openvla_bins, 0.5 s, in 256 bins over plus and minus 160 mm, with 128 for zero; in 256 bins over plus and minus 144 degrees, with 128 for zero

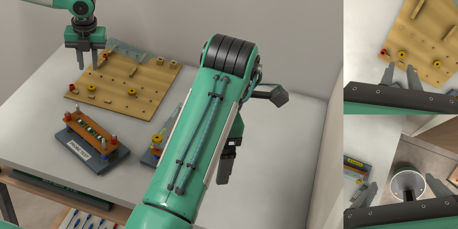R 79 70 836, -5 73 68, 15 68 -72, 110. L -245 -145 1333, -5 74 67, 100 3 4, 29. Base. Camera 917, 5 -73 -68

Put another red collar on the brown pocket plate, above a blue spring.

128 128 128 128 128 128 255 144 76 218 128 128 128 66 128 128 128
